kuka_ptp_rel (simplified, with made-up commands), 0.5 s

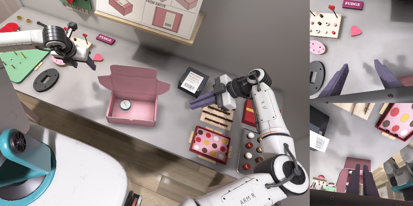R joints 80 52 -83 66 -56 88 -93, 505 -259 948, -17 61 -77, -96 -26 0, 9. L joints 85 54 -88 111 -114 82 -108, 522 260 940, 36 8 -93, 23 -97 0, 74. Torso joints 378. Base. Camera 90 -191 1601, 48 11 -87, 34 -94 7

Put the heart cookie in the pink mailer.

R: PTP_REL {A1 0.02, A2 0.08, A3 0.01, A4 0.17, A5 -0.01, A6 -0.04, A7 0.08}
R: GRIP(9.6)
L: PTP_REL {A1 -1.64, A2 -8.61, A3 0.33, A4 -26.12, A5 -0.34, A6 -8.98, A7 -16.18}
